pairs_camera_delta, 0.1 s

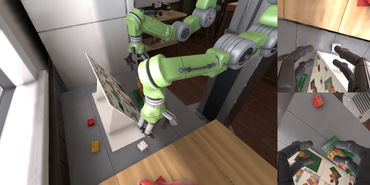R -5 -155 809, 5 75 66, 92 23 -32, 42, tips 18 -29 131, 18 29 131, -18 29 130, -18 -29 131. L 60 136 517, 6 74 67, -77 46 -44, 46, tips 18 31 147, 18 -31 146, -18 -31 146, -18 30 146. Base. Camera 559, -5 -75 -66

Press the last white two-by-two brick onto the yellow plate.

R: position x=+0 y=+0 z=+0 grip=-1 thumb thumb_x=+0 thumb_y=+0 thumb_z=+0 index index_x=+0 index_y=+0 index_z=+0 middle middle_x=+0 middle_y=+0 middle_z=+0 ring ring_x=+0 ring_y=+0 ring_z=-1 | L: position x=-23 y=+34 z=+7 rotation rx=-0.3 ry=-0.3 rz=+0.4 grip=-1 thumb thumb_x=+0 thumb_y=+0 thumb_z=+0 index index_x=+0 index_y=+0 index_z=+0 middle middle_x=+0 middle_y=+0 middle_z=+0 ring ring_x=+0 ring_y=+0 ring_z=+0 | base forward=+0 left=+0 turn_left=+0.0
